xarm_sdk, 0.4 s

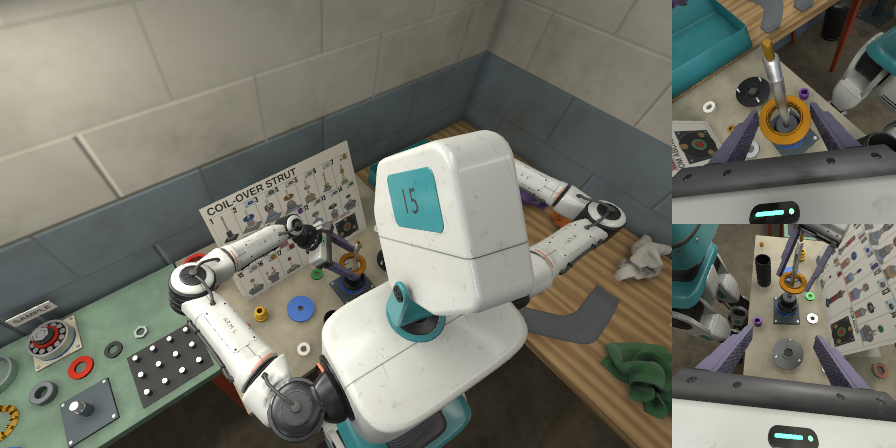R 356 -314 1034, 3 68 -73, 100 -4 0, 102. L 380 -88 940, -33 -61 -72, -88 47 1, 85. Base. Camera -60 246 1856, 52 -31 -80, -50 -87 2
right.set_servo_cartesian([356.1, -313.5, 1034.0, -180.0, -42.9, 87.7])
right.set_gripper_position(680)
left.set_servo_cartesian([379.5, -88.0, 939.7, 179.5, -44.3, -117.9])
left.set_gripper_position(564)
base.move(0.0, 0.0, 0.0)

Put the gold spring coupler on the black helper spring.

right.set_servo_cartesian([356.0, -313.6, 1033.9, -180.0, -42.9, 87.7])
left.set_servo_cartesian([378.9, -88.4, 899.2, 179.7, -44.2, -117.9])
left.set_gripper_position(491)
